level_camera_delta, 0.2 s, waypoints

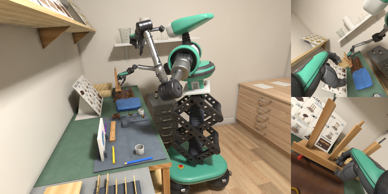R -289 426 1630, -34 94 -6, -94 -34 -9, 17, tips 14 31 124, 23 63 126, 7 64 125, -9 40 61, -21 38 56. L -45 74 1043, -16 87 47, 25 50 -83, 57, tips 15 -11 124, 23 -83 126, 6 -82 126, -10 -40 66, -21 -39 59. Base. Camera 1315, -3 34 94, 100 8 0

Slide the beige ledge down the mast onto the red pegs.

R501499500501501501501t501499501i500501500m500501500r500500501l500500501 L499501499500500500501t500499500i501500500r500500500l500500500 B500500500
